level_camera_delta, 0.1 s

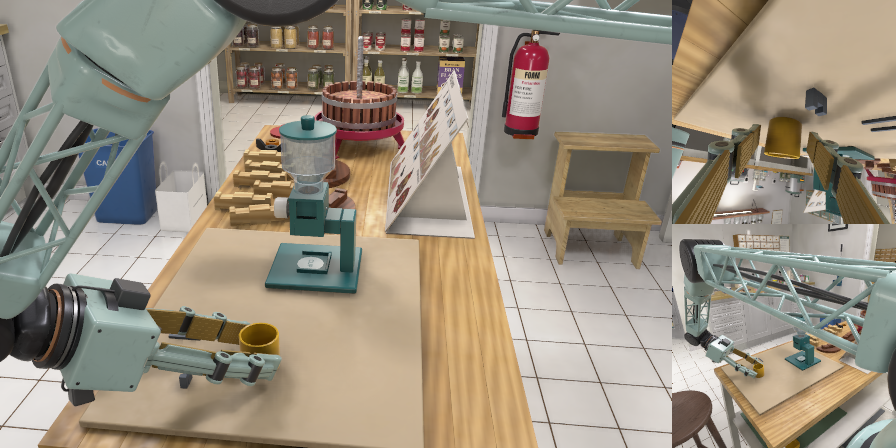R -117 517 655, 72 50 49, -56 0 83, 75. Camera 569, 0 45 89, 100 -1 0

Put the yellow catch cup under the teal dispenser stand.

R500499500500500501475
